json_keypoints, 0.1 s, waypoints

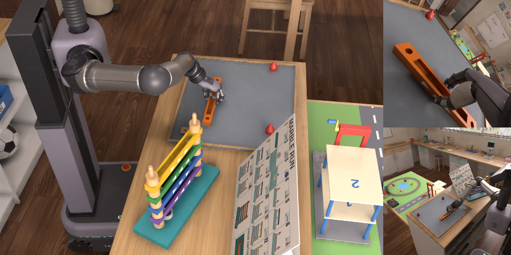R 498 -28 848, 0 0 -100, 98 -18 0, 25, tips 14 20 106, 18 57 107, 3 57 107, -9 34 56. Base. Camera 447 -1278 1961, -2 70 -71, 100 -1 -3
{"arm": {"points": [497.5, -28.4, 968.4, 475.5, -24.1, 848.4, 519.7, -32.1, 848.4], "thumb": [13.7, 19.6, 105.6], "index": [17.8, 57.2, 106.5], "middle": [3.0, 57.0, 106.7], "ring": [-8.6, 34.0, 55.7]}, "base": [0.0, 0.0, 0.000]}

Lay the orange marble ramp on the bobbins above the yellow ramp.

{"arm": {"points": [497.3, -28.7, 976.4, 482.9, -25.3, 856.4, 512.3, -30.9, 856.4], "thumb": [13.9, 36.4, 101.7], "index": [17.5, 48.7, 104.5], "middle": [3.3, 49.2, 104.2], "ring": [-8.6, 33.5, 55.5]}, "base": [0.1, 0.2, 0.000]}
